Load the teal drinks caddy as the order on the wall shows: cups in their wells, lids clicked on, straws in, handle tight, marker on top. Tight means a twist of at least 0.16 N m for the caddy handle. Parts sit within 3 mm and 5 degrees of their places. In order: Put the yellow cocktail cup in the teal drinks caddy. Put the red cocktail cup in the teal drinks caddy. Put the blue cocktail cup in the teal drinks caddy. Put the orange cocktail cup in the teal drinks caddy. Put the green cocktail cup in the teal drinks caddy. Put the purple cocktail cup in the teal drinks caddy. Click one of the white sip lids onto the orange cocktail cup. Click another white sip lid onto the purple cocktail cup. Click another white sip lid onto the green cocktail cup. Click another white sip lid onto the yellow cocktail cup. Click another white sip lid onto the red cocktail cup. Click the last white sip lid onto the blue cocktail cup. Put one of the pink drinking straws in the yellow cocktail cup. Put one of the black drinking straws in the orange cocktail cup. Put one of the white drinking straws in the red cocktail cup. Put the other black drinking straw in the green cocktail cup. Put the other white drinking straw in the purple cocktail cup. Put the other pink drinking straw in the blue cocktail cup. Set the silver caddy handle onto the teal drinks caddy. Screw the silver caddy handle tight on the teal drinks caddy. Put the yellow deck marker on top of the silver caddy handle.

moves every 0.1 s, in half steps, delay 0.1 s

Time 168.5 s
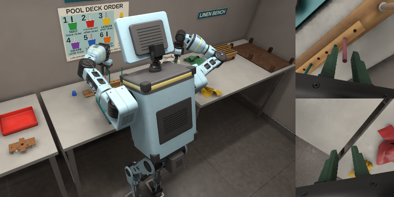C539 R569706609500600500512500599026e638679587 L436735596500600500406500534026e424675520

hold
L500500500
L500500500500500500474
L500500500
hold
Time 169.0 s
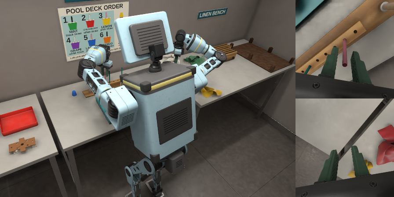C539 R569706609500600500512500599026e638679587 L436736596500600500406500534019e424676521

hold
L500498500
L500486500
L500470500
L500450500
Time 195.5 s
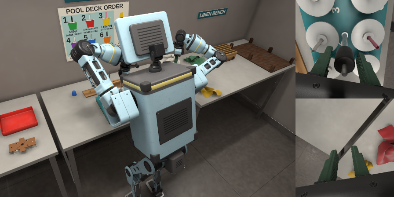C539 R569706609500600500512500599026e638679587 L478723551500600501523500403046e426638503

L500500500500500500473
hold
hold
hold
L500500500500514500500
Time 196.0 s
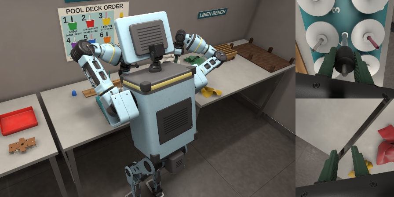C539 R569706609500600500512500599026e638679587 L478723551500600500523500403031e426638503

L500500500500538500500
L500500500500566500500
L500500500500590500500
L500500500500604500500
L500500500500610500500
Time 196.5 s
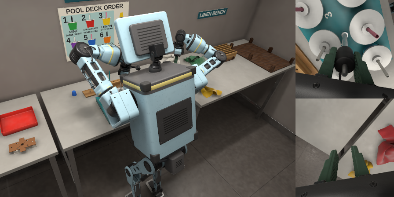C539 R569706609500600500512500599026e638679587 L478723551500600500478500403031e423643504

L500500500500608500500e484528505
L501500502502608499500
L501500502502608499500
L501500502502610499500
L501500502502610499500e489526505
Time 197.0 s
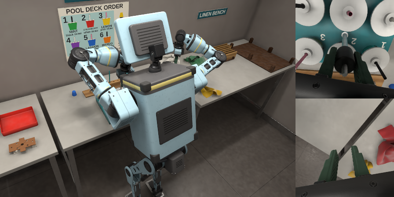C539 R569706609500600500512500599026e638679587 L478723551500600500405500469031e418651506

L501500502502610499500
L501500502502608499500
L501500502502608499500e492520502
L501500502502610499500
L503500501502610499500
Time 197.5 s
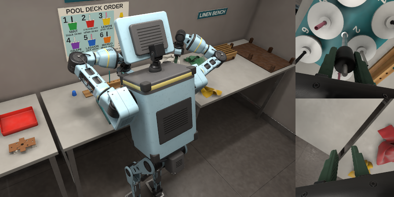C539 R569706609500600500512500599026e638679587 L478723551500600500424500565031e416658507

L503498501502608499500
L503498501502608499500
L503498501502610499500e495522503
L503498501502610499500
L503498501502610499500e497516502
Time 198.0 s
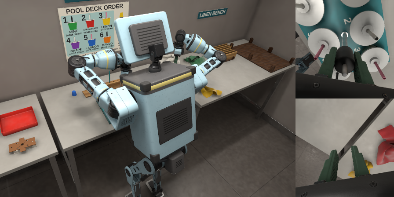C539 R569706609500600500512500599026e638679587 L478724551499600500516500599031e414665508

L503498501502608499500
L503498501502610499500
L503498501502608499500
L503498501502610499500e498514501
L503498501502610499500
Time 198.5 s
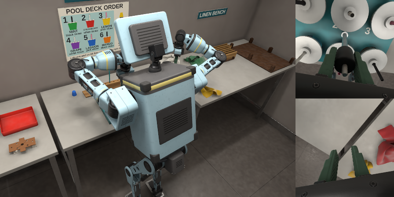C539 R569706609500600500512500599026e638679587 L478724551499600500593501537031e413670510

L503498501502608499500
L503498501502610499500
L503498501502598499500e498510501
L503498501502578499500
L501498502502552499500
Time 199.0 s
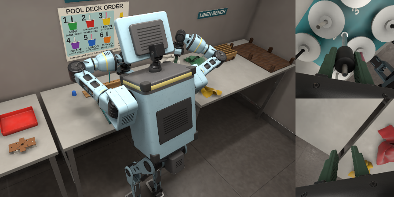C539 R569706609500600500512500599026e638679587 L478724551499600500582500442031e413674510

L501498502502524499500
hold
hold
L501498502500498500515
hold
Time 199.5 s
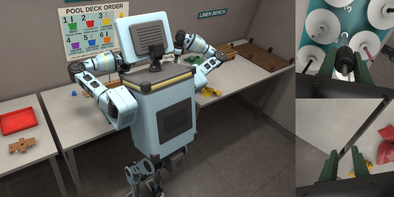C539 R569706609500600500512500599026e638679587 L478724551500600500565500424031e413675510

hold
L501502497500500500500
L499502498500496500500
L500500500500474500500
L500500500500448500500
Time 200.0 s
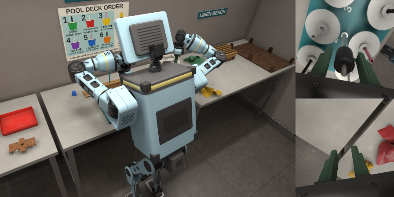C539 R569706609500600500512500599026e638679587 L478723551500600500567500425046e413675510

L500500500500422500500e497486495
L500500500499402498500
L500498500499394498500
L500500500500392500500e500482496
L500500500500390500500
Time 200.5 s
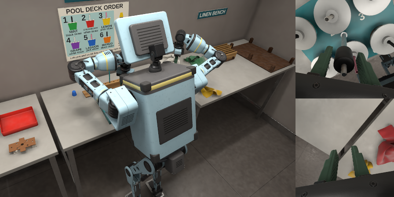C539 R569706609500600500512500599026e638679587 L478723551500600500600500491046e413672510

L500500500499390498500
L500500500499390498500e502480496
L500500500500392500500
L500500500500392500500
L500500500499392498500e505480497
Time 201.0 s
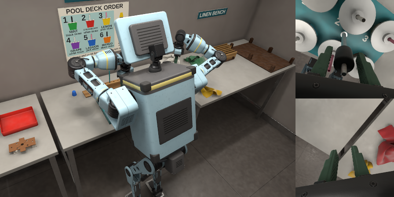C539 R569706609500600500512500599026e638679587 L478724551500600500559500581046e414667509

L500500500499390498500
L500500500500390500500
L499500498498392501500e504476495
L500498500499392498500
L500498500500390500500
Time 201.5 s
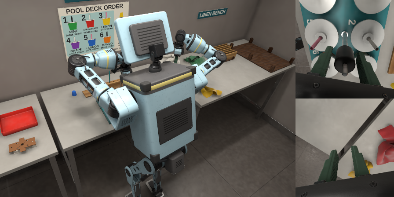C539 R569706609500600500512500599026e638679587 L478724551500600500462500592046e415662508

L500500500500392500500e510474497
L500502500500392500500
L500500500500390500500
L500500500499390498500e511474495
L500498500500390500500
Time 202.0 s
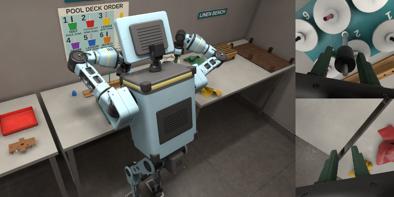C539 R569706609500600500512500599026e638679587 L478724551500600500401500515046e417655507

L500500500500392500500
L500502500499392498500e513472494
L500500500500390500500
L500498500498390501500
L500500500499392498500
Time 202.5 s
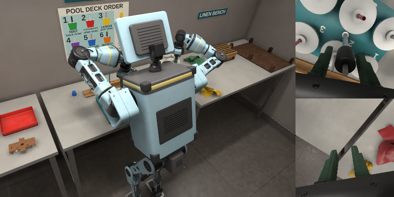C539 R569706609500600500512500599026e638679587 L478724551500600500436500423046e420647505

L500500500500396500500e521466492
L499500498500412500500
L500498500500434500500
L500498500500464500500
hold
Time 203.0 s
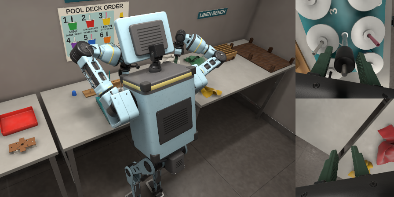C539 R569706609500600500512500599026e638679587 L478723551500600501518501402046e425640503

hold
L500500500500500500473
hold
hold
hold
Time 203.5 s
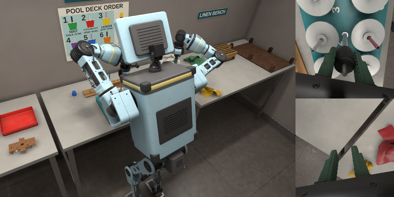C539 R569706609500600500512500599026e638679587 L478723551500600500523500403032e425639503

L500500500500504500500
L500500500500526500500
L500500500500552500500
L500500500500578500500
L500500500500598500500
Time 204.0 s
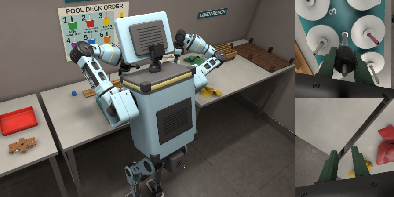C539 R569706609500600500512500599026e638679587 L478724551500600500503500400031e424641504

L500500500500608500500e483528506
L500500500500608500500
L501500502500608500500
L501500502502608499500
L501500502502610499500
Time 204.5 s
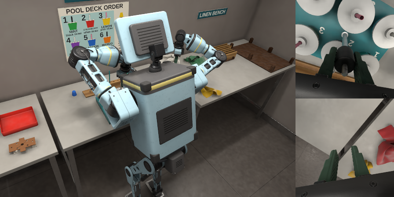C539 R569706609500600500512500599026e638679587 L478724551500600500419499441031e419649506

L501500502502610499500e488526503
L501500502502608499500
L503500501502608499500
L501500502502610499500
L501500502502610499500e492522502
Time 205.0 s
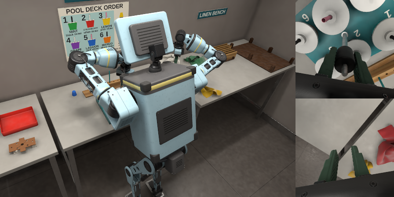C539 R569706609500600500512500599026e638679587 L478724551499600500408500539031e416657507

L503500501502610499500
L503500501502608499500
L501500502502608499500
L501500502502610499500e497516502
L503500501502610499500
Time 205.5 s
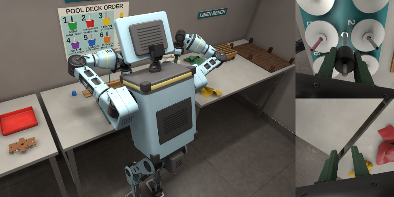C539 R569706609500600500512500599026e638679587 L478724551500600500485500599031e414664508

L503500501502608499500
L501500502502610499500
L503500501502610499500
L503498501502608499500e496514500
L501498502502610499500
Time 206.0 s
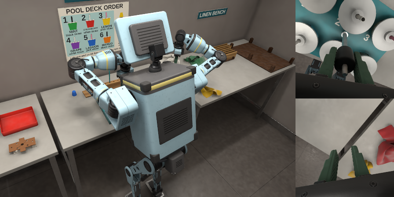C539 R569706609500600500512500599026e638679587 L478724551500600499577501563031e414669509

L503498501502610499500
L503498501502608499500
L503498501502610499500e498512501
L503498501502606499500
L503498501502588499500
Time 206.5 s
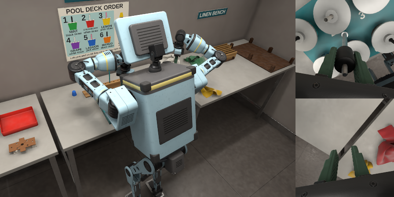C539 R569706609500600500512500599026e638679587 L478724551499600499594500466031e413673510

L501498502502566499500
L501498502502538499500
hold
hold
hold
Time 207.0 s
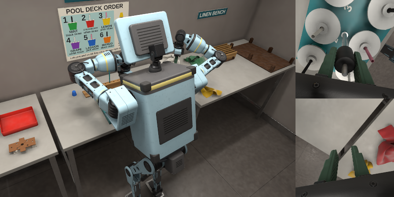C539 R569706609500600500512500599026e638679587 L478724551499600500566500424031e413676510

L503498501502500499515
hold
L500500500
hold
L499500498500486500500
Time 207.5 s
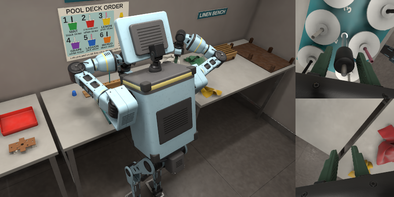C539 R569706609500600500512500599026e638679587 L478724551500600500565500424046e413676510

L500500500500464500500
L500500500499438498500e501486497
L500500500497412499500
L500500500498400501500
L500500500500396500500
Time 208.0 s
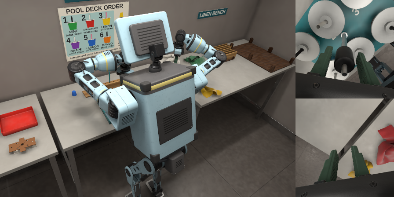C539 R569706609500600500512500599026e638679587 L478724551500600500592500460046e413674510

L500500500500396500500e500482496
L500500500499396498500
L500500500499394498500
L500502500500394500500e500484496
L500500500500396500500
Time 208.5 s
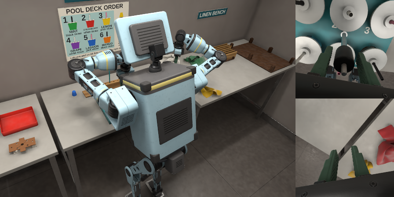C539 R569706609500600500512500599026e638679587 L478724551500600500584500554046e413670509

L500498500500398500500e502480496
L500500500499396498500
L500500500499396498500e504476495
L500500500500396500500
L500498500500396500500
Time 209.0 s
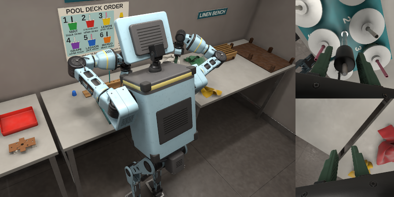C539 R569706609500600500512500599026e638679587 L478724551500600500502500600046e414665508

L500500500500396500500
L500500500500394500500e508478498
L500500500499396498500
L500500500499396498500e506476494
L499502498497396499500
